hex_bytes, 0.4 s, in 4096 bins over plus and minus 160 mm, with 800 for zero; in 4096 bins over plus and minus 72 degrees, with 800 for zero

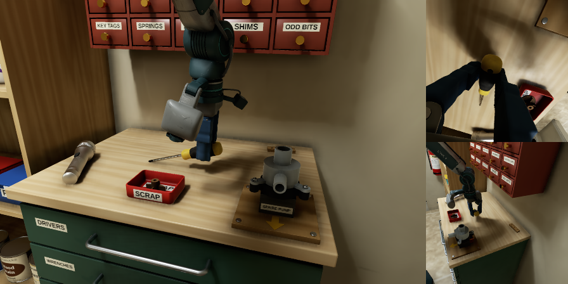R -15 233 565, -3 99 11, -26 10 -96, 32. Camera 284, 1 34 94, 100 -3 0

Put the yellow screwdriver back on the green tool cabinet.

85B78794A824865792B0A
